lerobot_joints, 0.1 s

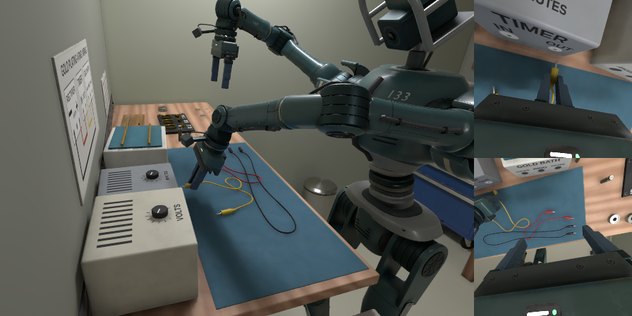R joints 147 62 -123 98 -67 101 -149, 420 -360 285, 10 0 -99, 0 -100 1, 110. L joints 101 -11 -115 62 -87 55 -102, 553 -142 48, 38 -17 -91, 0 -98 18, 12. Torso joints 487. Base. Camera 702 568 453, -33 -85 -41, -94 34 5
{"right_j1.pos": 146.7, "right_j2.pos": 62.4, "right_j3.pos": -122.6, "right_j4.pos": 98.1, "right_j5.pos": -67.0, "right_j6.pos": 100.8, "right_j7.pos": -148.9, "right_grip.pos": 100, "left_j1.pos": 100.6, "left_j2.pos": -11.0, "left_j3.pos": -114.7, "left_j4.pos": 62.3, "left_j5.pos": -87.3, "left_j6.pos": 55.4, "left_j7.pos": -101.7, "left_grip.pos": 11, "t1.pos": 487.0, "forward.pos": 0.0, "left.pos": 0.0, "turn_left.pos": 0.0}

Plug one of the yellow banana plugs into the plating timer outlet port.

{"right_j1.pos": 146.7, "right_j2.pos": 62.4, "right_j3.pos": -122.6, "right_j4.pos": 98.1, "right_j5.pos": -67.0, "right_j6.pos": 100.8, "right_j7.pos": -148.9, "right_grip.pos": 100, "left_j1.pos": 100.4, "left_j2.pos": -10.7, "left_j3.pos": -114.6, "left_j4.pos": 61.7, "left_j5.pos": -87.2, "left_j6.pos": 55.4, "left_j7.pos": -102.5, "left_grip.pos": 0, "t1.pos": 487.0, "forward.pos": -0.2, "left.pos": -0.1, "turn_left.pos": 0.0}
